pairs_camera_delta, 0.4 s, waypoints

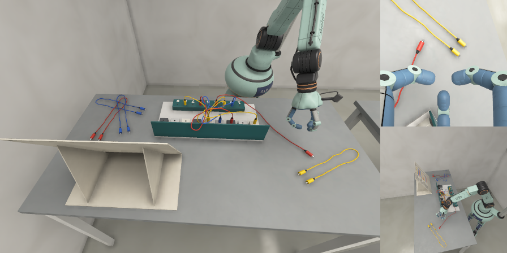R 451 9 697, 21 92 33, -85 34 -41, 26, tips 0 -22 133, 18 11 133, -18 11 133. Base. Camera 688, -2 -67 -74

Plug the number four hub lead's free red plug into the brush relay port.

position x=+36 y=+36 z=+51 rotation rx=-9.5 ry=-20.3 rz=-14.4 grip=+1 index index_x=+1 index_y=+0 index_z=+0 middle middle_x=-1 middle_y=+0 middle_z=+0 | base forward=+0 left=+0 turn_left=+0.0
